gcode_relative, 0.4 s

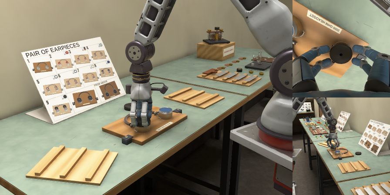R 512 -405 869, 0 -1 -100, 66 75 0, 52, tips 19 -34 134, 18 34 134, -18 35 134, -18 -35 134. Camera 1047 502 1336, -49 -80 -34, -85 53 -2

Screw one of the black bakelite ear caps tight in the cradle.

G91 G1 X-0.2 Y-0.2 Z-5.7 A0.1 B0.0 C10.7 S43.9
M100 (thumb) 0.0 2.6 -3.4
M100 (index) 0.0 -2.9 -3.1
M100 (middle) 0.0 -3.7 -3.3
M100 (ring) 0.0 4.0 -3.1
